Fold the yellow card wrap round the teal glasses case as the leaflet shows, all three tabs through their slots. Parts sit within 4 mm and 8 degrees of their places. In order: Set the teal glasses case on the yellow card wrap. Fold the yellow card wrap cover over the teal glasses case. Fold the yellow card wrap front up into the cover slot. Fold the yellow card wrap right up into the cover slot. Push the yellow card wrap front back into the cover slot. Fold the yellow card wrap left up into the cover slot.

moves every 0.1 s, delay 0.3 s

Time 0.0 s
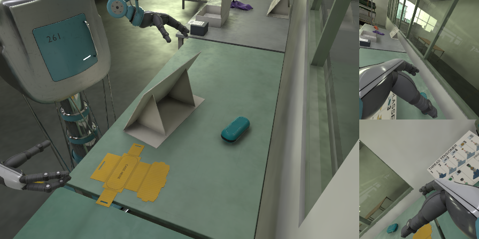C541 R421622352575513564563513424096t515488623i521606624m504606625e327625397 L496590467572547449447490416096t515512623i521394624m504394625e480517504

hold
R502501498499501502500t500501500
R506502494499504504500t500512503i500492502m500496500
R511503489497507507500t500502501i500498501m500497500
R515505485496509511500t500501500i500499500m500497500
R517505483495511513500t500497499
R518505482495512513500
R518505482494512513500t500499500
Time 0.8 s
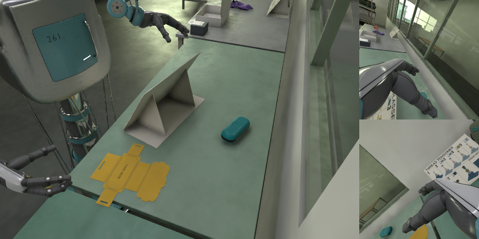C541 R424623348578521559557515419094t515494625i521602625m504603625e327624395 L496590467572547449447490416096t515512623i521394624m504394625e480517504

R519505482494512514500
R519506482494512514500
R519506482495512513500
R519506482495512513500
R520506481494512514500
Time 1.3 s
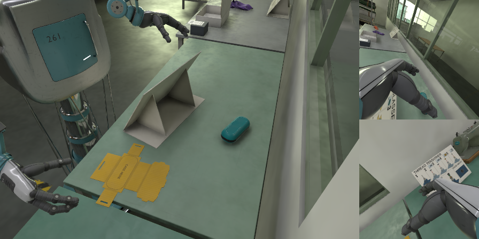C541 R434627338580545540535518408096t515491624i521602625m504603625e332622389 L496590467572547449447490416096t515512623i521394624m504394625e480517504

R520506482494512514500
R520506482494512514500
R520506482494512514500
R520506482494512513500
R520507482495512513500
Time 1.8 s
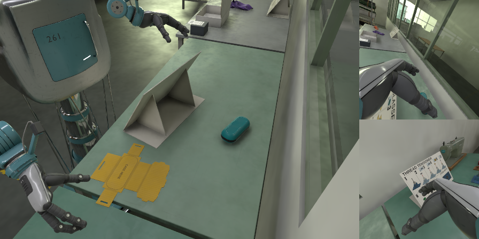C541 R443631328573566518511515402096t515491624i521602625m504602625e347621384 L496590467572547449447490416096t515512623i521394624m504394625e480518504

R520507482495512513500
R518505484495511512500
R515504487495508510500
R510503491497506507500
R506502495498504504500
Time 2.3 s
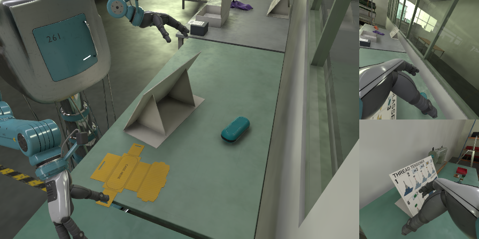C541 R453635318557582497488506401096t515491624i521602625m504602625e367616382 L496590467572547449447490416096t515512623i521394624m504394625e480518504

R503501498
hold
hold
hold
B500500503
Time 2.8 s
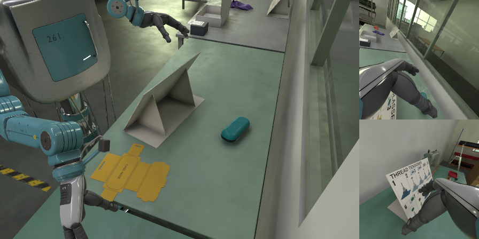C541 R457636314549586490480500402096t515491624i521602625m504602625e377611381 L496590467572547449447490416096t515512623i521394624m504394625e480518504

B500499509
B500498518
B500496528
R500500500500500501500 B500495537
B499495545
B499494552
B500493559
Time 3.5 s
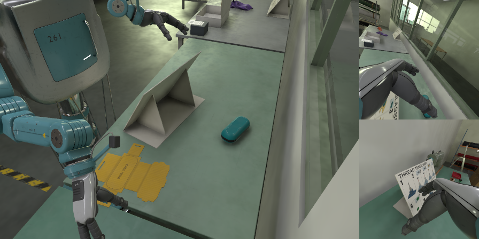C541 R465636318550586492485500401096t515491624i521602625m504602625e381611381 L496590473575547453451490413096t515512623i521394624m504394625e478517509

B500492565
B500492570
B500491575
B500491578
B499491580
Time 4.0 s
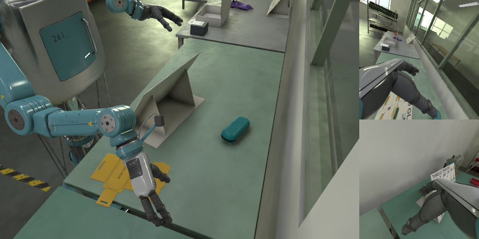C541 R494636336550587502505500400096t515491624i521602625m504602625e400611381 L493590495583547469470490405096t515512623i521394624m504394625e468517526

B499491581
B500490581
B500490579
B500491577
B500492574
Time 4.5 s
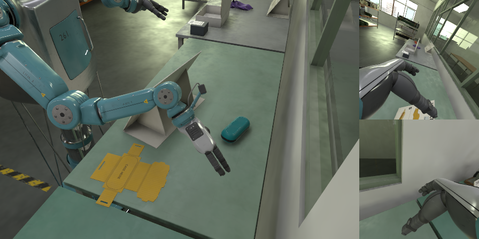C541 R528636373547587517534500406096t515491624i521602625m504602625e425610388 L480590524588547494499490401096t515512623i521394624m504394625e447517547

B499492570
B499492565
B500493558
B500494551
B500495544
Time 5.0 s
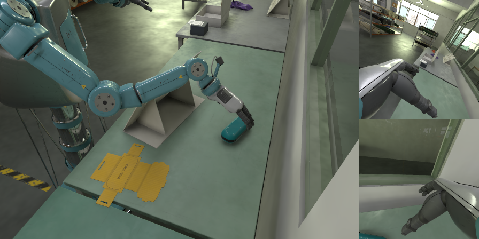C541 R549636417540587529560500420096t515491624i521602625m504602625e446610402 L460590548586547520527490404096t515512623i521394624m504394625e422517561

B500496536
B500497527
B499498518
B499499508
hold
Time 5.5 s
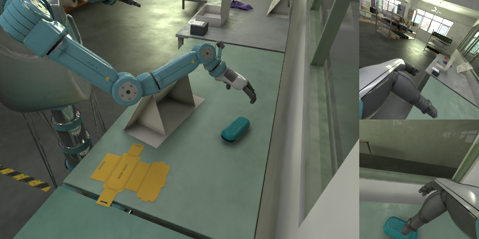C541 R556636447534587536573500432096t515491624i521602625m504602625e457611414 L444590560581547535545490411096t515512623i521394624m504394625e405517565

hold
hold
hold
hold
hold
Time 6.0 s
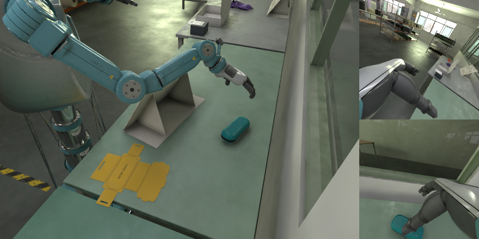C541 R556636453533587537576500435096t515491624i521602625m504602625e459611416 L441590562580547538548490413096t515512623i521394624m504394625e401517566

L500501498499500499500
L501504495497500498500
L503508491493500497500
L504511487490499496500e504512506
L504513482487498494500e506516507
L504516478483498492500e506520509
L505518474480497491500e506523510
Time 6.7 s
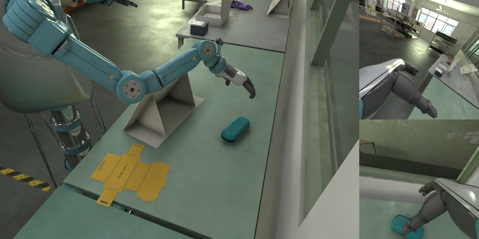C541 R556636453533587537576500435096t515491624i521602625m504602625e459611416 L442592560581546536547484413096t515512623i521394624m504394625e402519566

L504519470477495491500e507528510
L504519468474492490500e506530512
L503518466470490490500e503533513
L502517464468487490500e503537511
L501514464466484490500e500541513
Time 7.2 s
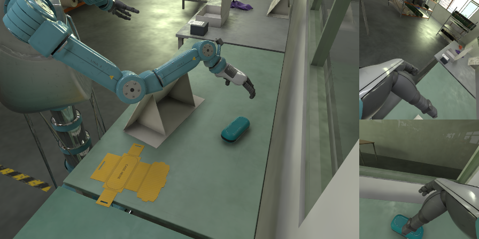C541 R556636453533587537576500435096t515491624i521602625m504602625e459611416 L444600547585545526548452426096t515512623i521394624m504394625e406530570

L501512465464480491500e498544511
L502510468462476492500e494546511
L502507471461473494500e490546511
L501505475461470495500e486548511
L502503480461467497500e483547509
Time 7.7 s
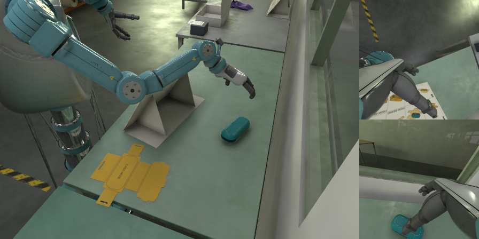C541 R556636453533587537576500435096t515491624i521602625m504602625e459611416 L445608529587544524548415480096t515512623i521394624m504394625e407550576

L503502486461464499500e478547508
L504501493461462501500e473546507
L504501500462460503500e469545505
L504501506464459504500e467542503
L504502512465459506500e464537502
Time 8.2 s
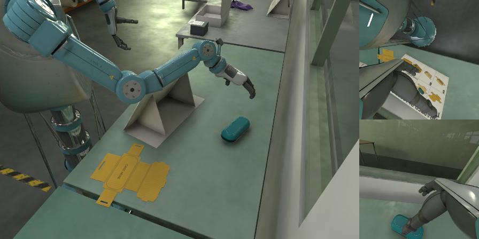C541 R556636453533587538576500435096t515491624i521602625m504602625e459611416 L446611517573559535529427562096t515512623i521394624m504394625e400574580

L503503519467458507500e461533501
L502504524469458507500e459529500
L501505529471459507500e458525499
L499507533473460507500e458521498
L497507536475461507500e459517498
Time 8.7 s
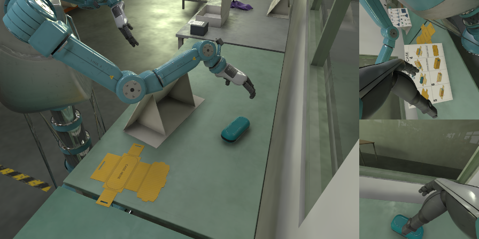C541 R556636453533587538576500435096t515491624i521602625m504602625e459611416 L446613521539587530470482594096t515512623i521394624m504394625e383594581

L495507537477463507500e461512498
L493507538479465506500e462508497
L492507538481467505500e464505497
L490506537484470505500e467502497
L489505535486472504500
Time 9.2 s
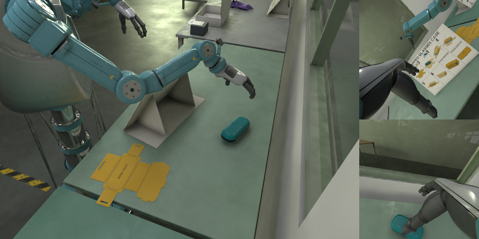C541 R556636453533587538576500435096t515491624i521602625m504602625e459611416 L444617537515599502415512551096t515512623i521394624m504394625e362604581

L490504532488475503500
L490504529490478503500
L490502526491481502500
L491501523493484501500e482495499
L492501519495487501500e485494501
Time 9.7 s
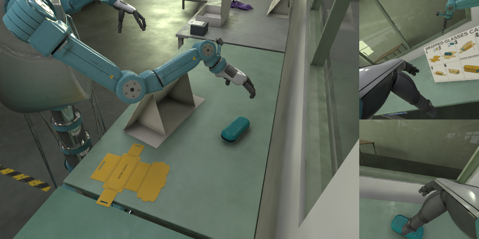C541 R556636453533587538576500435096t515491624i521602625m504602625e459610416 L439620555512597479401512497096t515512623i521394624m504394625e345605579

L494500515496490501500e490495501
L496500510497493501500e493498500
L498500506498496500500e496499500
L499500502500498500500
hold
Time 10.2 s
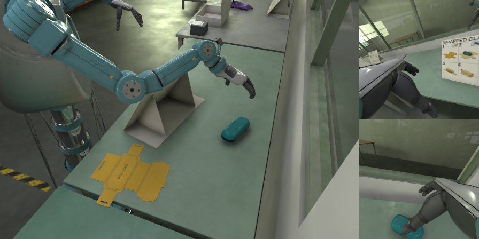C541 R556636453533587538576500435096t515491624i521602625m504602625e459611416 L435620566517594471405507469096t515512623i521394624m504394625e336603578

L500500500
hold
hold
R500502500 L500501500
R500506500e498507506 L500506500e499503501
R500513500e496517510 L500513500e498508503
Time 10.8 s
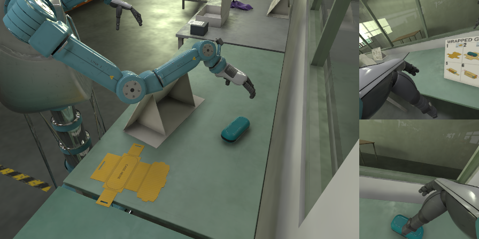C541 R556636453533587538576500435096t515491624i521602625m504602625e459611416 L435620567518594470407507465096t515512623i521394624m504394625e335603578

R500521501e496525511 L500520500e498514504
R500526501e496528510 L501525500e498518503
R500529500e496528509 L501528500e498519502
R500526500e497526507 L500526500e498519502
R500522500e499525506 L500522500e499519502
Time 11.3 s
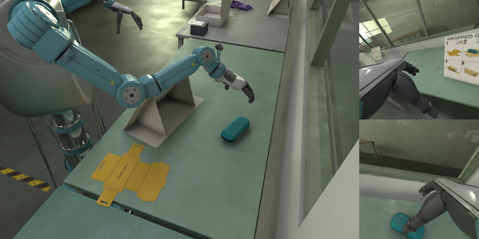C541 R556643453532587538576500435096t515491624i521602625m504602625e457617419 L435626567518594470407507465096t515512623i521394624m504394625e335606579

R500521500e499525506 L500521500e499519502
R500522500e499525506 L500522500e499518502
R500521500e499525506 L500521500e499518502
R500520500e500525506 L500520500499500500500e500518502
R500522500e499525506 L500521500e500519502
